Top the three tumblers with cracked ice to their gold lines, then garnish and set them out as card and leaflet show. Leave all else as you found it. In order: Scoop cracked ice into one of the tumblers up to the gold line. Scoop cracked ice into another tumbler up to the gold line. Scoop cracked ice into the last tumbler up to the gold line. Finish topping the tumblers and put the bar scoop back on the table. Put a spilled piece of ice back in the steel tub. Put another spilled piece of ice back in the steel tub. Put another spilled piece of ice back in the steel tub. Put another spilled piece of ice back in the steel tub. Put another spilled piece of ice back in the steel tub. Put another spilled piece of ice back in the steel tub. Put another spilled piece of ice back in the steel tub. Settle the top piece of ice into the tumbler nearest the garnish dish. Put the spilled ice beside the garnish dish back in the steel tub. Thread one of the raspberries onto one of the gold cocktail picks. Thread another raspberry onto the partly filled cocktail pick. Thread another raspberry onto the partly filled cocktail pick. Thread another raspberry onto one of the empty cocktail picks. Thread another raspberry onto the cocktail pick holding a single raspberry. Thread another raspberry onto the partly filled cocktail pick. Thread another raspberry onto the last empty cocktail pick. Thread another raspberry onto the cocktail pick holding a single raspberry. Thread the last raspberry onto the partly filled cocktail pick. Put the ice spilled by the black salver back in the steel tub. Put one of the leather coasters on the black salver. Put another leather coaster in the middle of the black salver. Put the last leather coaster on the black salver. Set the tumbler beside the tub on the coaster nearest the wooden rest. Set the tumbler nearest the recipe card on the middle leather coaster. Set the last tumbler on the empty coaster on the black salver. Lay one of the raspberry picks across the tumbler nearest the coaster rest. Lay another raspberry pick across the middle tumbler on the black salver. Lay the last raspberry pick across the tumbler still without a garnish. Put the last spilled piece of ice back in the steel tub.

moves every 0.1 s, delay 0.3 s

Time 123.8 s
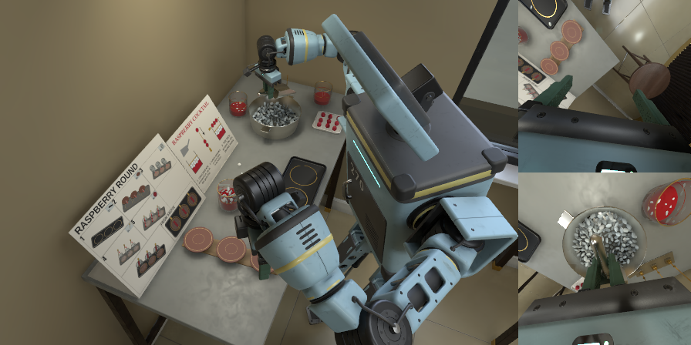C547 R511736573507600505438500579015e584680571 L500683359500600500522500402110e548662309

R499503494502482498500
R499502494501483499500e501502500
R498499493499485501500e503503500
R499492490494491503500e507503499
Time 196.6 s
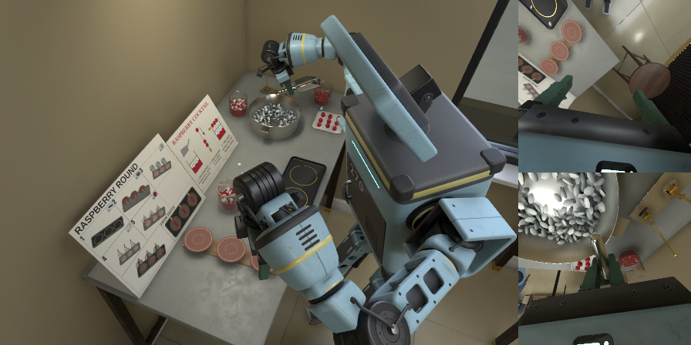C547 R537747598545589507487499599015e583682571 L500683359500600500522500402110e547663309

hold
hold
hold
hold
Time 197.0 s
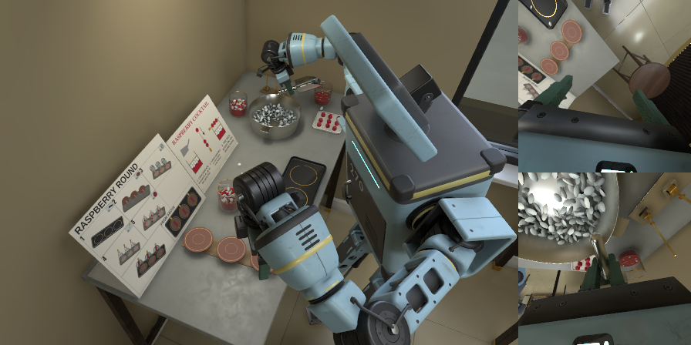C547 R537747598545589507487499599015e583682571 L500683359500600500522500402110e547663309

hold
hold
hold
hold
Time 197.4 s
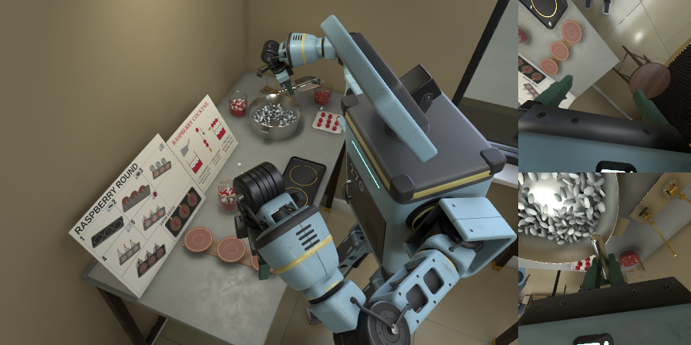C547 R537747598545589507487499599015e583682571 L500683359500600500522500402110e547663309

hold
hold
hold
hold
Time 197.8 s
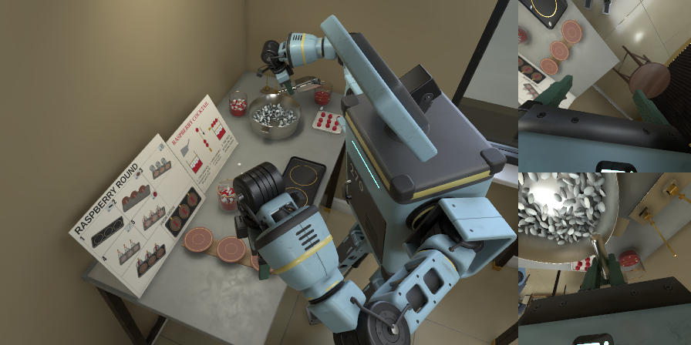C547 R537747598545589507487499599015e583682571 L500683359500600500522500402110e547663309

hold
R501500507499500501500
R501500516499500503500
R501500526500501506500
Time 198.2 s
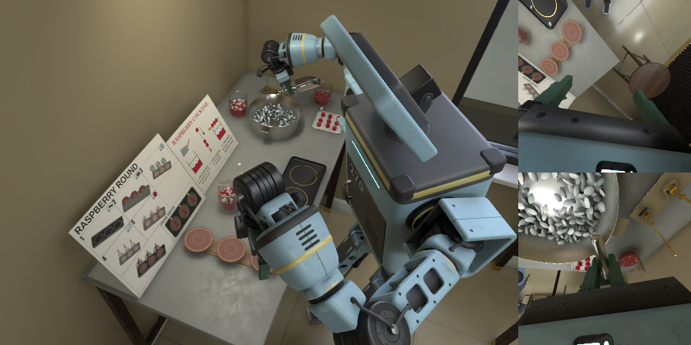C547 R537747598545589507487499599015e583682571 L500683359500600500522500402110e547663309

R500500533500500508500
R501499532499500509500
R501498525499500510500
R501496514499500513500
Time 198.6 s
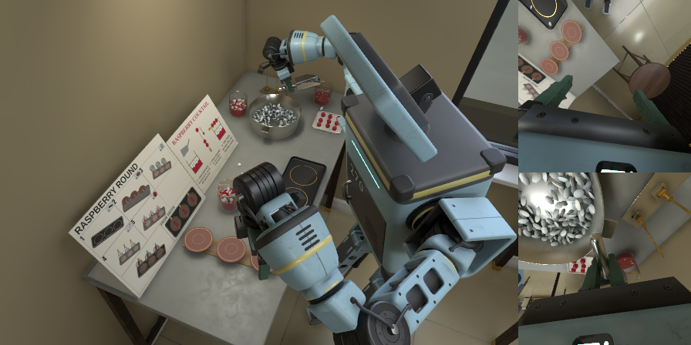C547 R537748605540591505487500599015e584682571 L500683359500600500522500402110e547663309

R502495505499500515500
R503494501499500514500
R503493500498500513500
R502492500498501513500e522509495
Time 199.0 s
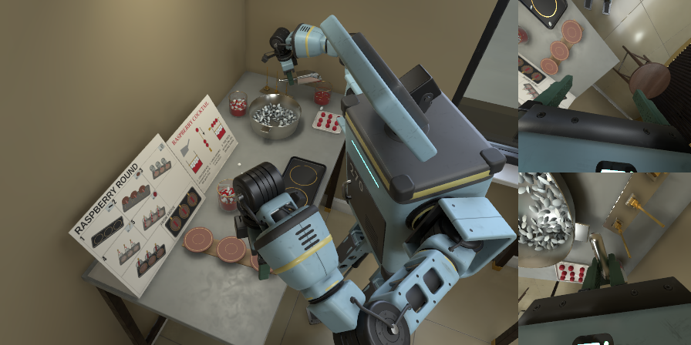C547 R537747616525597503487500599015e587682571 L499683359500600500522500402110e547663309

R503492501498501513500
R504493501498500512500
R504493500498500510500
R503494500499500509500
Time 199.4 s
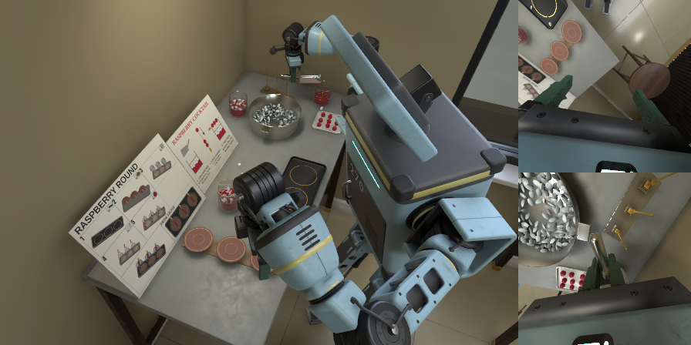C547 R539744616504600501488499599015e598684569 L500683359500600500522500402110e547663309

R503494500499500509500
R504495500499500508500
R503496500499500507500
R503496500499500506500
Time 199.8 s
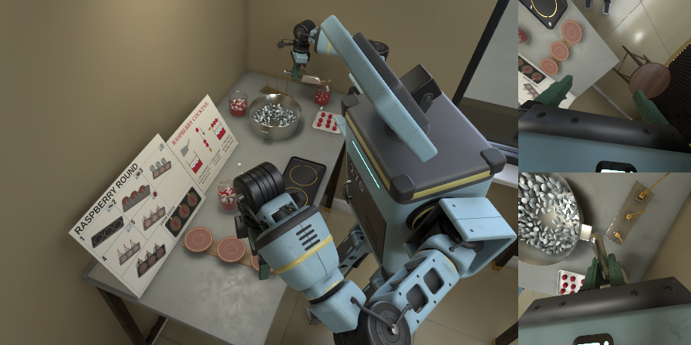C547 R540741616487599499488499599015e605687567 L500683359500600500522500402110e547663309

R503496501499500505500
R503496501499500505500
R503496500499500505500
R503496500499500505500
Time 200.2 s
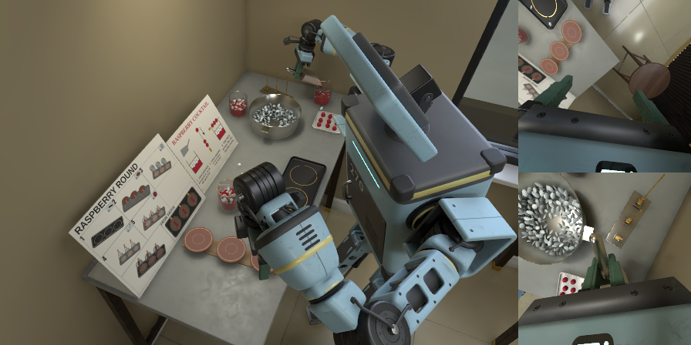C547 R542739616476597498487499599015e610690565 L500683359500600500522500402110e547663309

R503496500499500505500e505510496
R503496501499500506500e505510496
R503496501499500506500
R504496500499500505500
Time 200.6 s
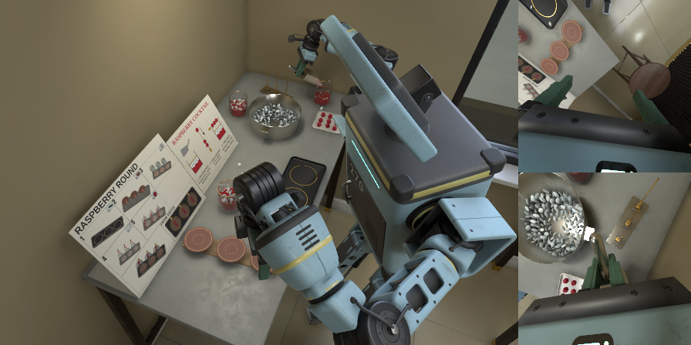C547 R543737617469595496487500599015e613691563 L500683359500600500522500402110e547663309

R504496500500500506500
R504496500499500507500
R505496501499500507500
R505496501499500506500
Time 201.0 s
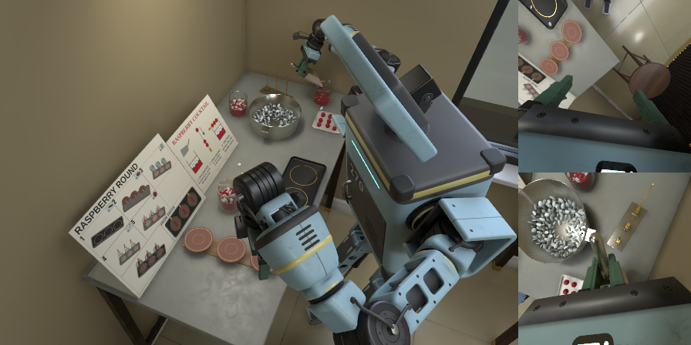C547 R545736617462592495487500599015e615694562 L500683359500600500522500402110e547663309

R505495501499500507500
R504495501499500507500
R504496500499500506500
R503497500500500504500
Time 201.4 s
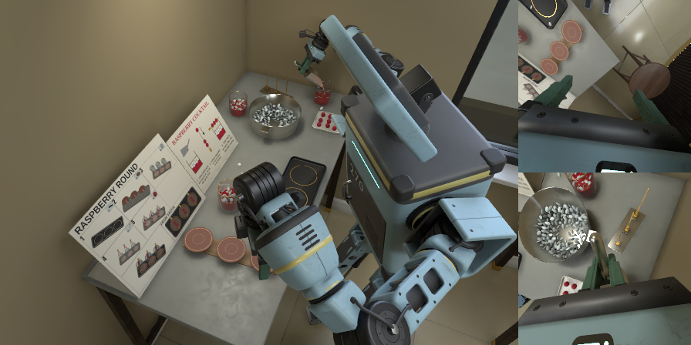C547 R547734617453588494487500599015e618697559 L500683359500600500522500402110e547663309

R502497500500500502500
hold
R500498500
R498499500500500497500
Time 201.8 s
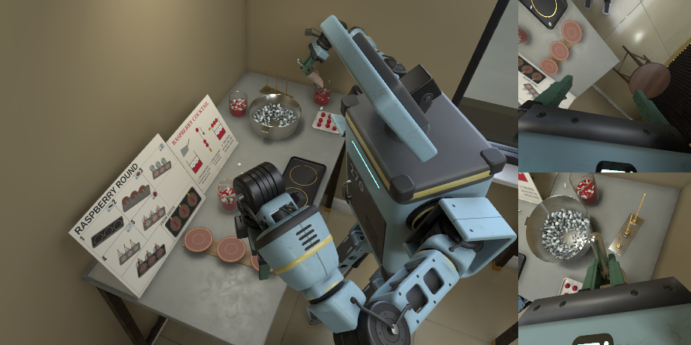C547 R549732617445583493487500599015e620699558 L500683359500600500522500402110e547663309

R495499500501500493500
R492500499502500488500
R490501498502500484500
R488503498502500482500e481481513
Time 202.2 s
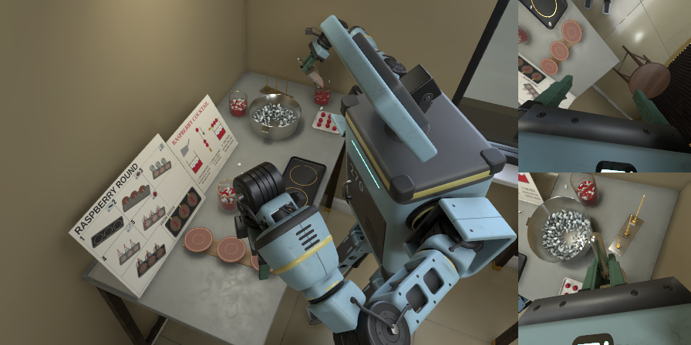C547 R549731617446584493487500599015e620699558 L500683359500600500522500402110e547663309

R489505498503500481500e478482513
R490508499503500481500e476482512
R491511498502500481500e473484512
R490511498502501482500e472487511
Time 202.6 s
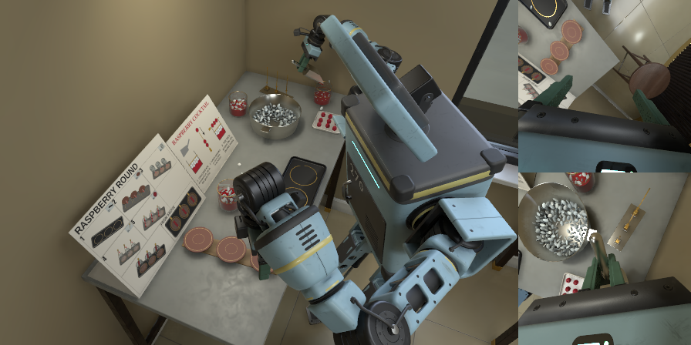C547 R544732617466594496487500599015e614691563 L500683359500600500522500402110e547662309

R488509497502502483500
R481507491502506487500
R472504485501511492500
R466501480500515496500
